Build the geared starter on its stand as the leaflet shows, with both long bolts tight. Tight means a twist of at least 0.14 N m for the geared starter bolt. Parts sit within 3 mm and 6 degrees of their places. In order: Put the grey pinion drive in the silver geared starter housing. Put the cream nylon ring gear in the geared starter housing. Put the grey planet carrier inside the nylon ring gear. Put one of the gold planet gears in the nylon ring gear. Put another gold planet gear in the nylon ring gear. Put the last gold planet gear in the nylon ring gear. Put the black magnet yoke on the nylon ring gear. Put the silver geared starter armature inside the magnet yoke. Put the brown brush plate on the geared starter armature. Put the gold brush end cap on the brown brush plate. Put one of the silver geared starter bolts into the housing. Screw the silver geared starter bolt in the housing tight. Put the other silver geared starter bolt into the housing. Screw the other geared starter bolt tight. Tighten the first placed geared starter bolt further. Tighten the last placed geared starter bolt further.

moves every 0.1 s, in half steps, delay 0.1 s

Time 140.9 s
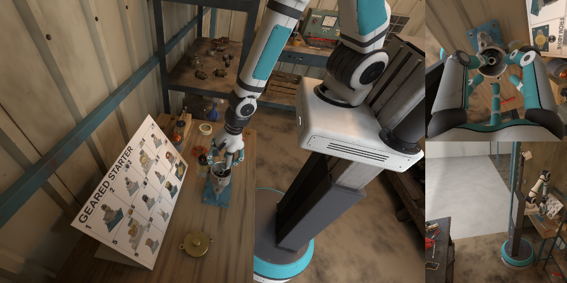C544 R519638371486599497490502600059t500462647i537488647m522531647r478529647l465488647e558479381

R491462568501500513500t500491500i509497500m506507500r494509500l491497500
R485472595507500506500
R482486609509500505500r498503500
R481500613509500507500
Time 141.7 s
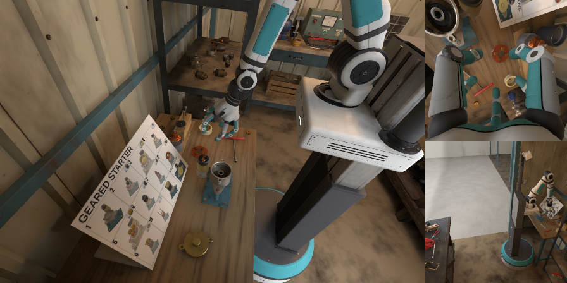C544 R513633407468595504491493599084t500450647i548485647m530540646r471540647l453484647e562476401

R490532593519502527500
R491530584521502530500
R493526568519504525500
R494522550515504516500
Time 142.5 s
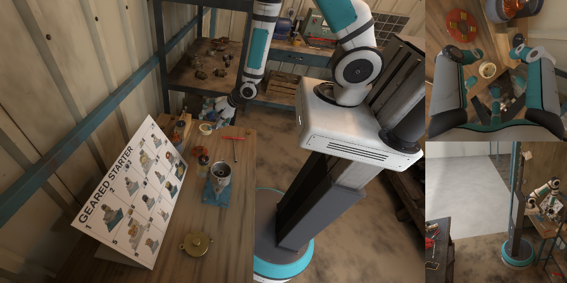C544 R508642434445581522498472596084t500450647i548485647m530540646r471540647l453484647e549490418

R502500504499500498500
R499510518498500490500
R496520532496500480500
R491528542493500473500
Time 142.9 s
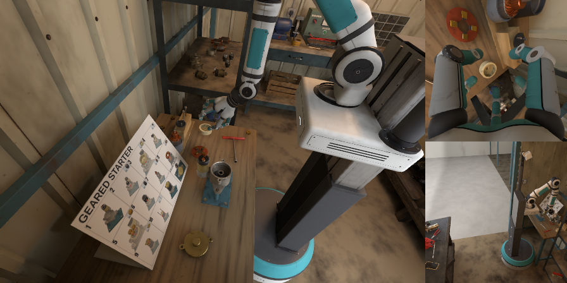C544 R508643435448582522497472596084t500450647i548485647m530540646r471540647l453484647e549490419

R490534549492500469500
R491538551491500467500
R492538549489498468500
R491540547487498469500
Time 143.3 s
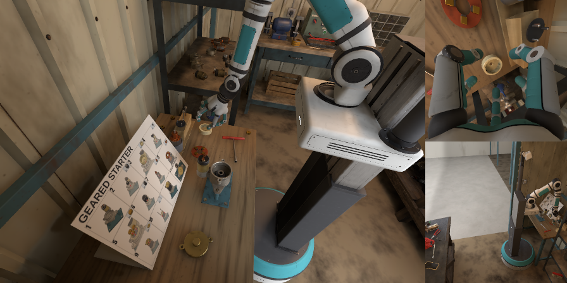C544 R506651445467593517491479597084t500450647i548485647m530540646r471540647l453484647e548494424

R491542547487498469500
R492546544485498469500
R494546539486498471500
R496542523489498479500
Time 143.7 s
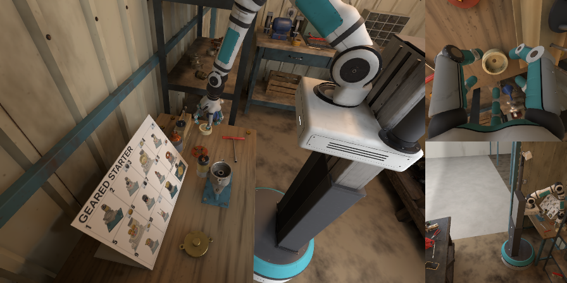C544 R504661455490599506486492599084t500450647i548485647m530540646r471540647l453484647e543504432

R499534509493500488500
R503518501
hold
hold
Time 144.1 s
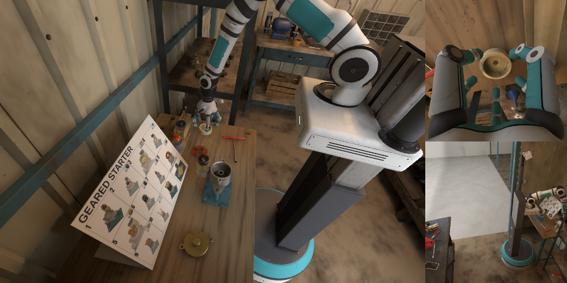C544 R504668458501600500485500599084t500450647i548485647m530540646r471540647l453484647e540513436

hold
hold
R500498500
R499498498
hold
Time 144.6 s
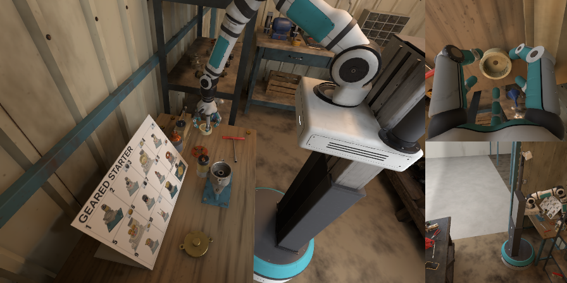C544 R504668458500600500485500599084t500450647i548485647m530540646r471540647l453484647e540513436

hold
R503500501
R503512501
R503524501
R502528499
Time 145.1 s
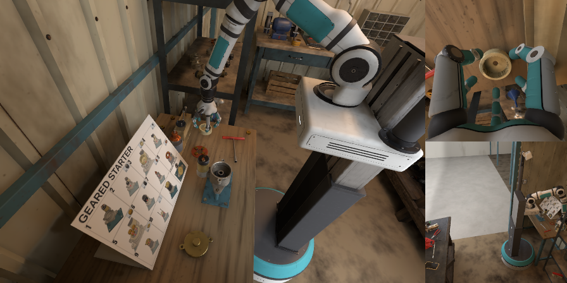C544 R504669458500600500485500599084t500450647i548485647m530540646r471540647l453484647e539514436

R504524498
R502512499
hold
hold
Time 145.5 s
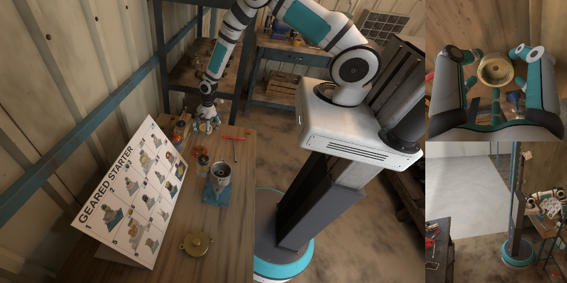C544 R504675457501600500485500599084t500450647i548485647m530540646r471540647l453484647e538518437

hold
Rt500503500i497501500m498497500r502497500l503501500
Rt500505500i495501500m497496500r503496500l505502500
Rt500505500r503496500
Rt500505500i495502500m497496500r503496500l505502500
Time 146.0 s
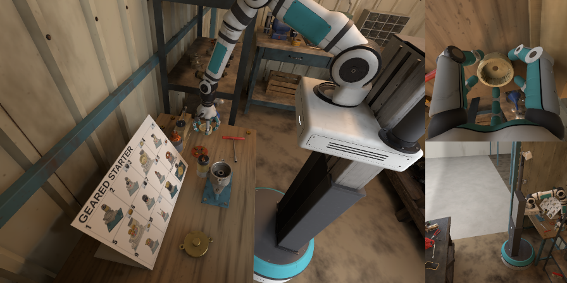C544 R504674457500600500485500599077t500454647i545485647m528538647r472538647l456486647e538518437

Rt500505500i495502500m497496500r503496500l505502500
Rt500505500i495502500m497496500r503496500l505501500
Rt500505500i495502500m497496500r503496500l505501500
Rt500504499i495502499m497496499r503495499l506502499
Rt500511496i485505495m490487495r510486495l516505495
Rt500518493i475508490m484479490r516478490l525508490
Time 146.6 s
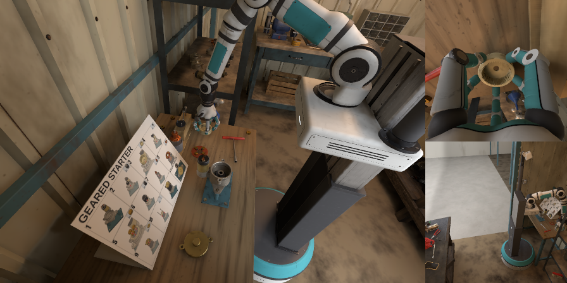C544 R504674457500600500485500599068t500459647i540487647m525534647r475534647l460487647e538518437

R504488498t500520492i473508488m483477488r517476488l528509488
R506466498i474508489l527509488
R517446489m484478489
R541434473
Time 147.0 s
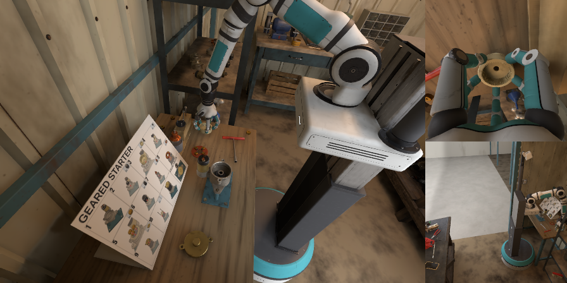C544 R504671457500600500485500599065t500460646i538488646m524533646r476533647l461488646e539515436

R557432455t500519493
R564438444
R563448433
R560454426
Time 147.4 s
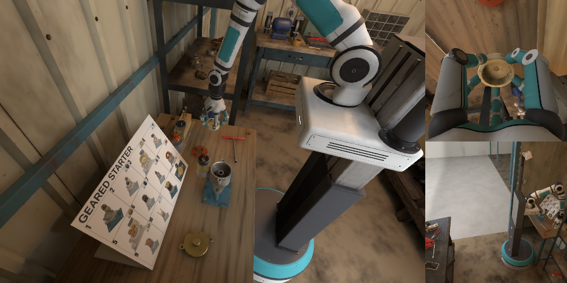C544 R515658449500600501485499599065t500460646i538488646m524533646r476533647l461488646e546499430

R556458421
R550460417
R544462411
R536466408
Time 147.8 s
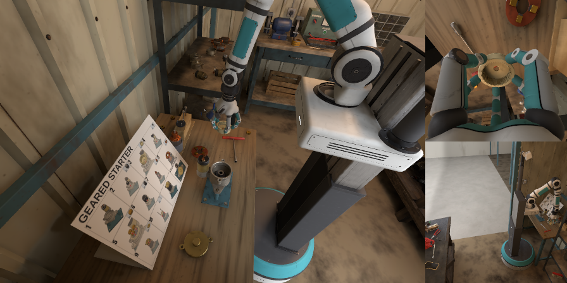C544 R526648431500600501485499599065t500460646i538488646m524533646r476533647l461488646e552488420

R525468403
R518472400
R509474399
R500478399
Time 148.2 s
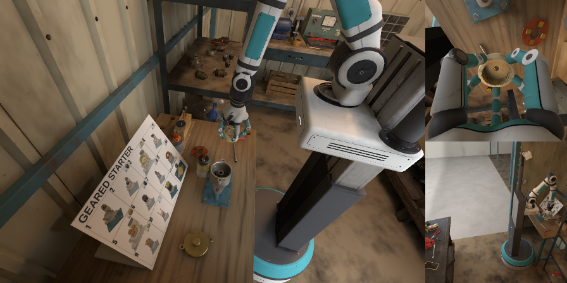C544 R532642410500600501485499599065t500460646i538488646m524533646r476533647l461488646e556480405

R488482397
R478486399
R468490401
R459496404
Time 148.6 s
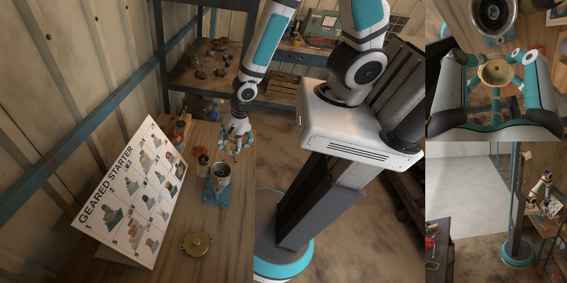C544 R530638388500600501485499599065t500460646i538488646m524533646r476533647l461488646e559478390

R460506417
R464516439
R477516464
R490508487
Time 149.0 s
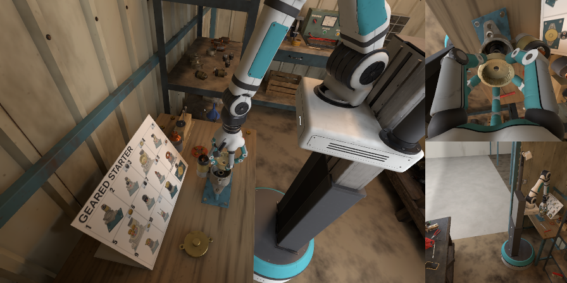C544 R521639371501600501485499599065t500460646i538488646m524533646r476533647l461488646e556481380

hold
hold
hold
R502510499
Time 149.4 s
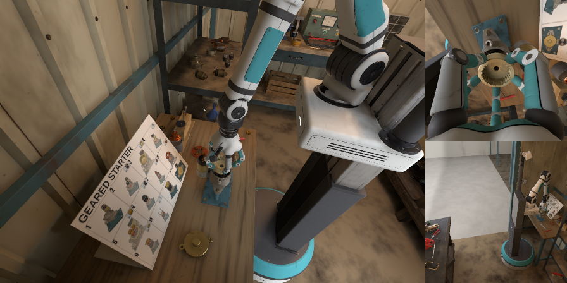C544 R520641369501600501485500599065t500460646i538488646m524533646r476533647l461488646e555483379

R502522499
R502522499
R503516501
R503516501
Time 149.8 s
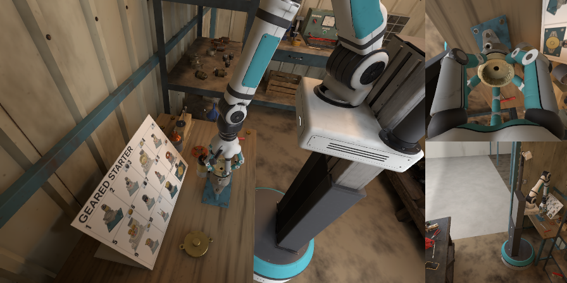C544 R520644368501600500485500599065t500460646i538488646m524533646r476533647l461488646e552485378

R503518501r515476488
R503516501
R503512501
Rr516477489
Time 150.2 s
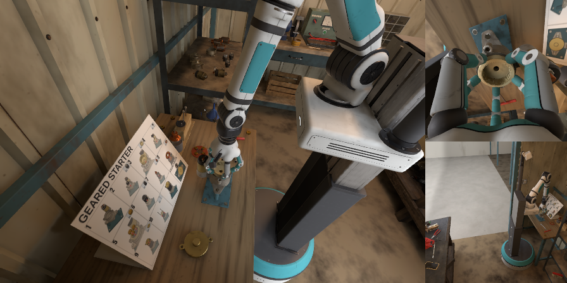C544 R520648368501600500485500599065t500460646i538488646m524533646r476533646l461488646e549488377

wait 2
R503504501t500510497i486504496m491488496r509488496l514504496
R503502501t500499500i499500500m500499500r500499500l501500500
R503500501i501500500m500501500r499500500l499500500
Rr500501500
Rt500500499m500501500
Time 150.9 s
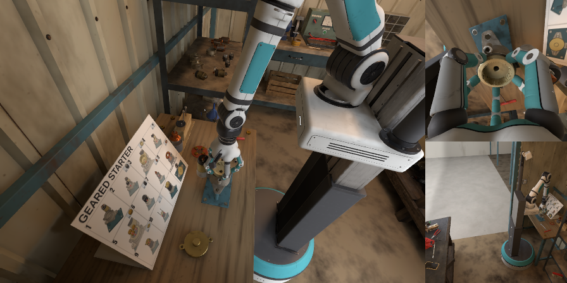C544 R520648368501600501485500599068t500458646i540487646m525534646r475534646l460487646e549488377

Rt500499500i501500500r499501500l499500500
Rt500496500i503499500m502502500r498503500l497499500
Ri503499500m502503500r497504500l497499500
Rt500498500m502502500
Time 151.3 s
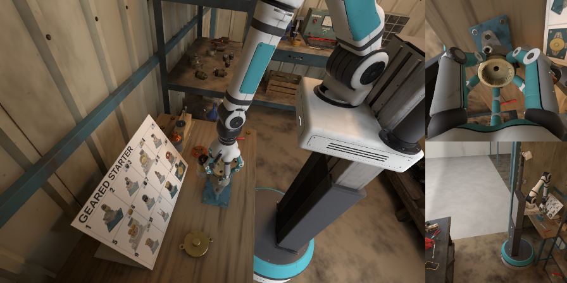C544 R520648368501600501485499599071t500456646i541487646m526535646r475535646l458487646e549488377

R502494504m501501500
R502476504499500503500r500500501
R503456501498500505500t500499500
R502442506495502515500
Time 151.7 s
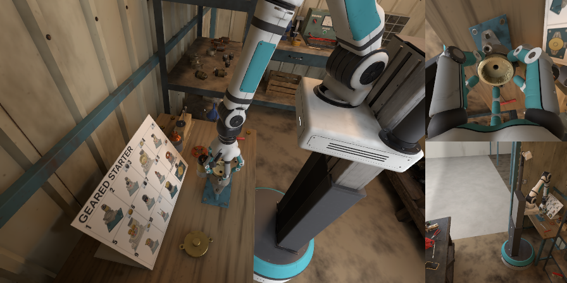C544 R520646369500600500485500599076t500454646i544486646m527537646r472538646l456486647e550487378

R501438513493504525500
R491436525493504531500i501499500
R480436541495506530500
R467444561497506525500
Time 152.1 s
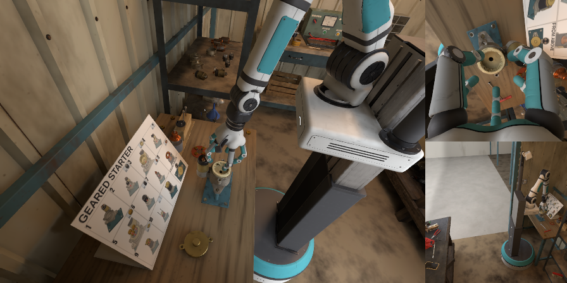C544 R518634371484599496487502599077t500453646i544486646m527537646r473538647l456486647e563476383

R457456576499506520500
R464474564502506514500
R475488545502504510500
R482494535503502507500
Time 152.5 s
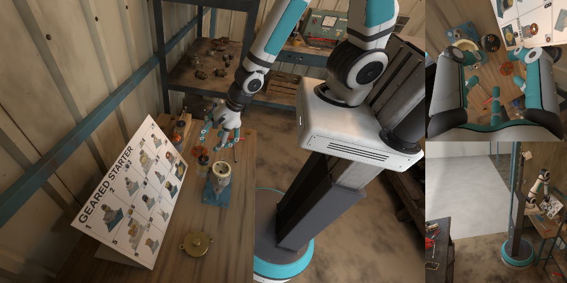C544 R510625384468595496491501600077t500453646i544485646m527537646r473538647l456486647e570472390

R484494535504504509500
R484496535504504509500
R484498535504502509500
R474502552505504517500
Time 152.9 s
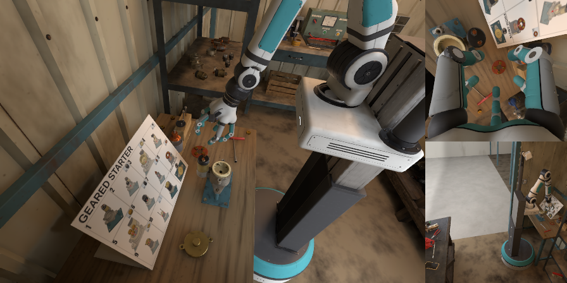C544 R506624390463593499493499600077t500453646i544485646m527537646r473538647l456486647e570472393

R462504572507508527500
R456510578508508531500
R456514578510508530500
R455518581511508521500
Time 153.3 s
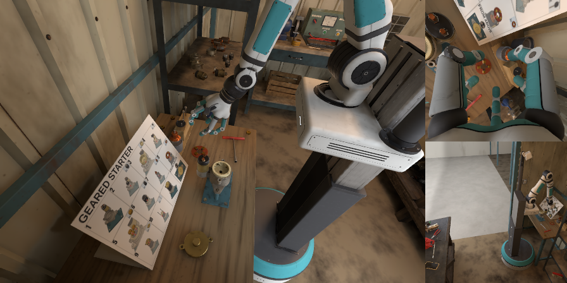C544 R497625406446584506499493600077t500453646i544485646m527537646r473538647l456486647e561477400

R451520582509510511500
R457520574506508504500
R467518557505506502500
R485510532
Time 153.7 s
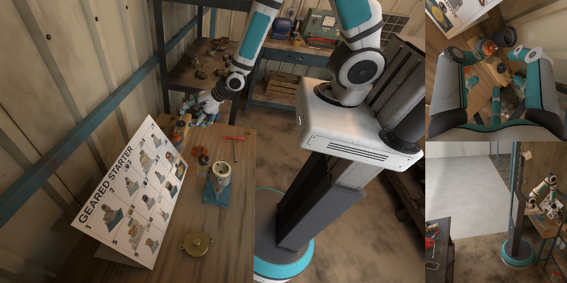C544 R487629421440579513505488599077t500453646i544485646m527537646r473538647l456486647e554482406

hold
hold
hold
R497502508506494493500t500501500i499501500m499499500r501498499l501500500
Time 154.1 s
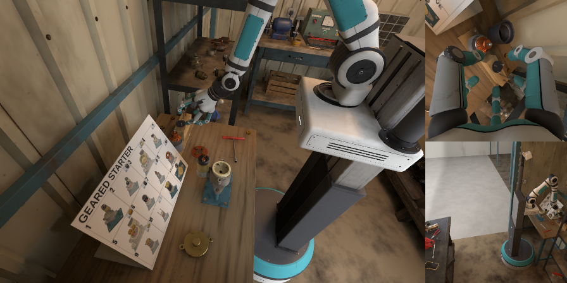C544 R485631425440579515506486599077t500453646i544485646m527537646r473538647l456486647e552484408

R491506515511486485500t500504500i496502500m497496500r503495499l505501500
R488508518511478480500r503496500
R487510521513474479500t500504500i496501500m497496500r503496500l505501500
R488510522515474479500t500504500i496501500m498497500r502497500l504501500
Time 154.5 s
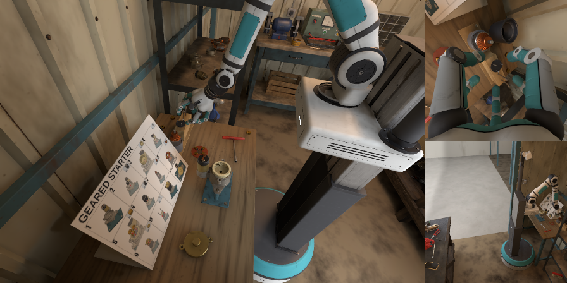C544 R483632427446583514495480598070t500456646i542487646m525535646r475534646l459487646e552485409

R487512521512474478500t500501500i498500500
R487512521511472478500t500506498i490503497m494492497r506492497l510503497
R487510521509470479500t500502500i498501500m499499500r501500500l500501500
R490510517508474482500t500504500i494502499m496495499r504495499l506502499
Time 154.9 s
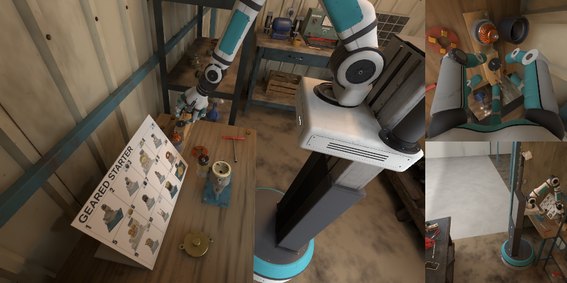C544 R480635431457590513472473592060t500460646i537488646m522530646r478530646l465488646e549487411

R493508516507480484500t500498502i503499502m502503502r498503502l496499502
R493506514505482487500t500499501l497499501
R492508516505480485500i503499501
R490512517504474483500
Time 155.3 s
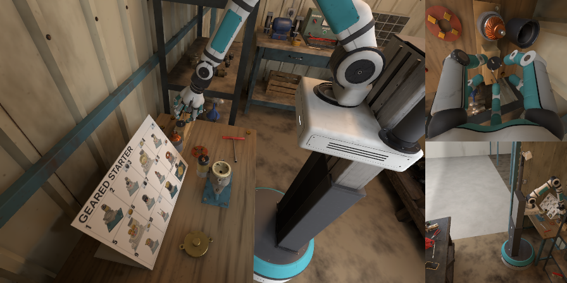C544 R478638434467594511453474584058t500462647i536488646m522530646r479530647l465489646e547490413

R489516520503470481500r499501500
R487516521503468481500
R488516518502468480500
R488516518501468480500
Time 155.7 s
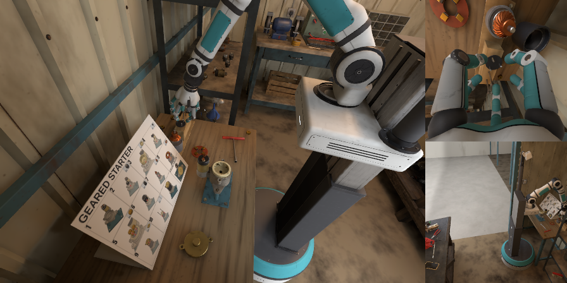C544 R475641438478597507433479571061t500462647i537488647m522531647r477531647l463488647e543495416

R490518517499468481500
R490520517500468483500
R493520514498468484500
R494522511496470484500
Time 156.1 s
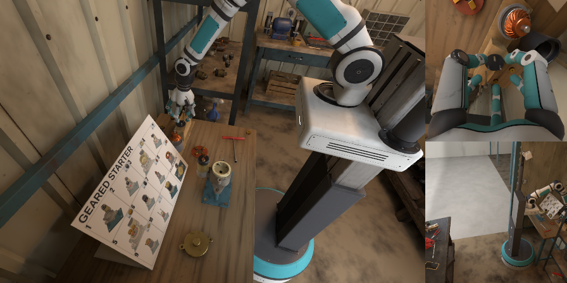C544 R473646442491600503415491552061t500462647i537488647m522531647r477532647l463488647e538503419

R496528506497478488500
R499534503500488494500
R503538501
R503540501500498500500
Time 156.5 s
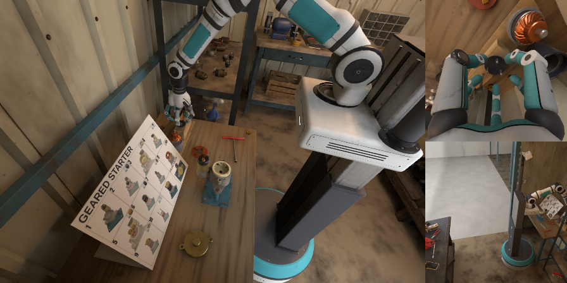C544 R472652443500600501407500537061t500462647i537488647m522531647r477532647l463488647e534511421

R503530501
hold
hold
hold
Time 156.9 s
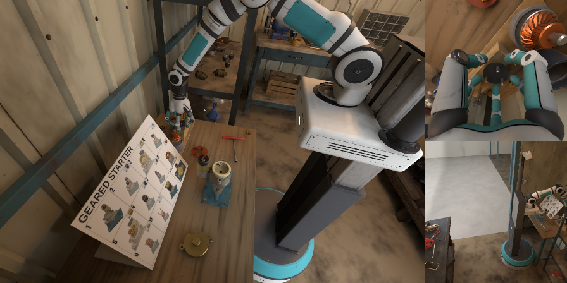C544 R472659443500600501407500536061t500462647i537488647m522531647r477532647l463488647e532515422

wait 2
Rt500503500i498501500m498497500r502497500l502501500
Rt500505500i495502500m497495500r503495500l505502500
Rt500505500m497495500r503495500
Rt500505500i495501500m496495500r503495500l505501500
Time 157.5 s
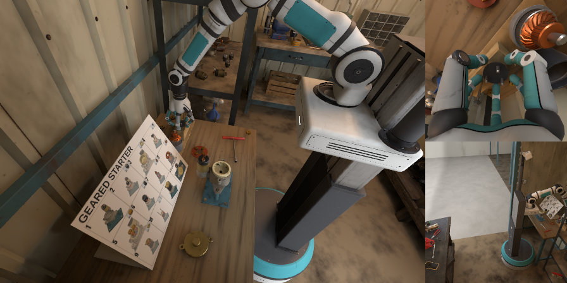C544 R472658443500600501407500537056t500464647i535489647m521529647r479529647l465489647e532515422

Rt500505500i495501500m496495500r504495500l505501500
Rt500505500i495501500m496495500r504495500l505501500
Rt500500499i495502500m499499500r501499500l502501500
Rt500506497i494502497m495493496r505494496l507502497
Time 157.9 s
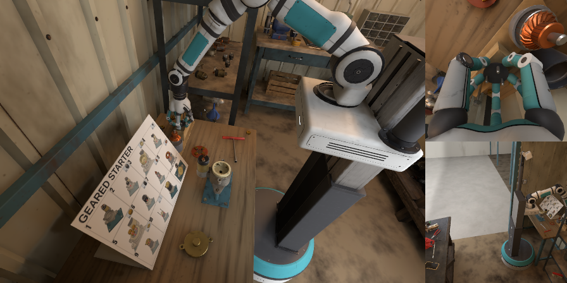C544 R472658443500600501407500537046t500469647i530490647m518525648r482525648l470490647e532515422

Rt500512495i486505493m489486492r510486492l515505493
Rt500518492i478507488m485480487r515480487l523507488
R500490500l522508489
R500466500m485480488
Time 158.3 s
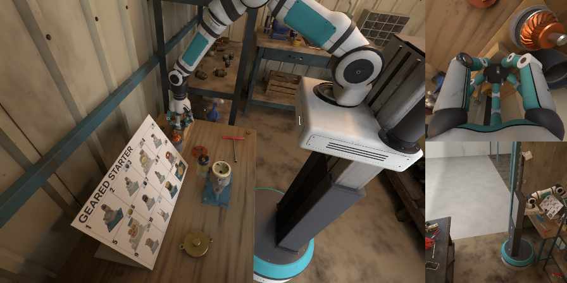C544 R472658443500600501407500537043t500470646i528491646m518524647r482524646l471490646e532515422

R503440501r515481489
R503426501m485481488
R505424496500502500500
R511428485500508500500
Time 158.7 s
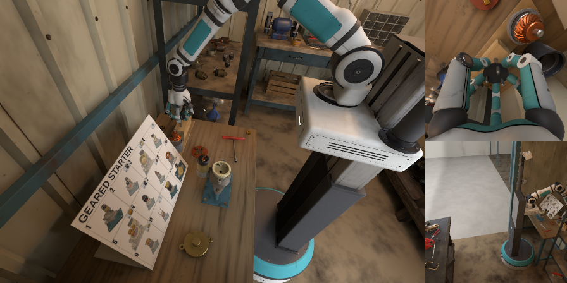C544 R472646443500600501407499537043t500470646i528490646m518523647r482524646l471491646e535508421

R522434469500516500500
R538446446499526498500
R552456425499532498500
R558464414500534500500
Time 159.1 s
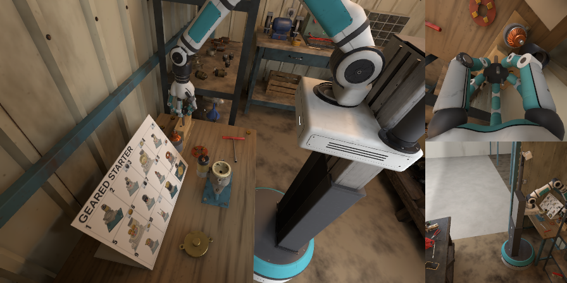C544 R478633434500600501413500550043t500470646i528490646m518523647r482524646l471491646e542496415

R558470414498534501500
R558472414498534501500
R559474416499534498500
R560476415499534498500
